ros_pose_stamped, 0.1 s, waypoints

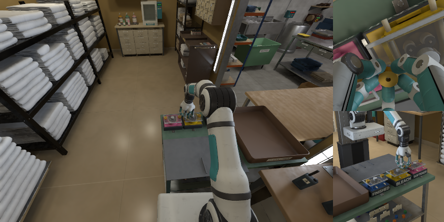R 717 18 946, 2 1 -100, -96 -27 -2, 23, tips 0 -19 146, 18 -6 146, 11 16 147, -12 15 147, -18 -7 147. Base. Camera 25 185 1673, 72 -2 -70, -2 -100 0
pose: {position: {x: 0.7172, y: 0.0180, z: 0.9460}, orientation: {x: -0.796, y: 0.606, z: -0.004, w: 0.008}}
gripper: {position: 0.0228}
thumb: {thumb_x: 0.0000, thumb_y: -0.0195, thumb_z: 0.1462}
index: {index_x: 0.0178, index_y: -0.0059, index_z: 0.1460}
middle: {middle_x: 0.0115, middle_y: 0.0159, middle_z: 0.1469}
ring: {ring_x: -0.0115, ring_y: 0.0152, ring_z: 0.1466}
little: {little_x: -0.0183, little_y: -0.0071, little_z: 0.1470}
base: {forward: 0.0000, left: 0.0000, turn_left: 0.000}

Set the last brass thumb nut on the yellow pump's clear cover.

pose: {position: {x: 0.7167, y: 0.0178, z: 0.9446}, orientation: {x: -0.791, y: 0.611, z: -0.004, w: 0.008}}
gripper: {position: 0.0273}
thumb: {thumb_x: 0.0000, thumb_y: -0.0230, thumb_z: 0.1463}
index: {index_x: 0.0212, index_y: -0.0071, index_z: 0.1460}
middle: {middle_x: 0.0135, middle_y: 0.0181, middle_z: 0.1467}
ring: {ring_x: -0.0129, ring_y: 0.0172, ring_z: 0.1465}
little: {little_x: -0.0213, little_y: -0.0077, little_z: 0.1470}
base: {forward: 0.0005, left: 0.0000, turn_left: 0.000}
